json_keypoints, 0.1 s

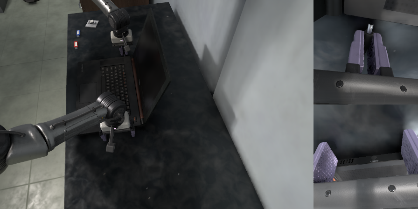R 532 -318 21, 0 0 -100, -100 -8 0, 94. L 552 137 20, 0 0 -100, -100 -8 0, 10. Base. Camera 639 -714 755, 5 57 -82, 100 -9 0
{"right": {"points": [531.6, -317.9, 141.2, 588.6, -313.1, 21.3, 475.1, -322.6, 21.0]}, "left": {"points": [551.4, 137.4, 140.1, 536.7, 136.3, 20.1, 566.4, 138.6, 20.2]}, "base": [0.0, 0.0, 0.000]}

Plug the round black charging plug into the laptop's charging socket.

{"right": {"points": [531.3, -317.0, 140.8, 588.5, -312.2, 21.0, 474.8, -321.3, 20.7]}, "left": {"points": [551.2, 138.5, 140.4, 541.4, 137.7, 20.4, 561.3, 139.3, 20.4]}}
